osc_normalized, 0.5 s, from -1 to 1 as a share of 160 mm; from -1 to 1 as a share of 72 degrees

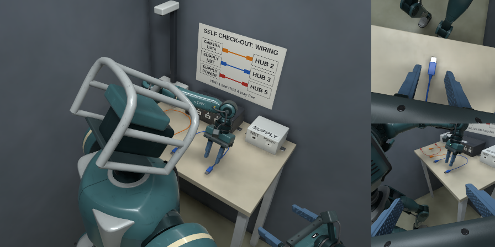R 338 -226 1126, -3 92 -38, 100 6 5, 110. L 421 194 933, -36 -16 -92, -37 93 -1, 42. Base. Camera -104 -486 1808, 39 67 -64, 87 -49 3

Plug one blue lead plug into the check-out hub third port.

[0.000, 0.000, 0.000, 0.000, 0.000, 0.000, -1.00, -0.008, 0.006, -0.160, 0.000, 0.000, 0.018, 0.49, 0.000, 0.000, 0.000]
